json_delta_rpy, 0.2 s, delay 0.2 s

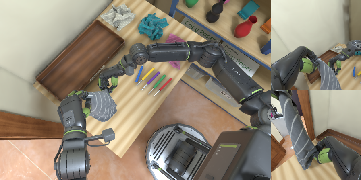R 581 11 158, -26 62 -74, 90 43 4, 0, tips 16 43 122, 21 55 125, 4 54 124, -12 51 122, -28 53 109. L 571 87 340, 18 -47 -86, -86 35 -37, 0, tips 16 -44 122, 21 -57 125, 4 -54 124, -12 -52 122, -27 -54 109. Base. Camera 375 97 933, 14 -21 -97, -81 -59 1

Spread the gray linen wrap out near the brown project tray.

{"right": {"position": {"x": -6.0, "y": -10.0, "z": 7.5}, "rotation": {"roll": -0.8, "pitch": -1.0, "yaw": -1.6}}, "left": {"position": {"x": -6.3, "y": 4.9, "z": -1.4}}}
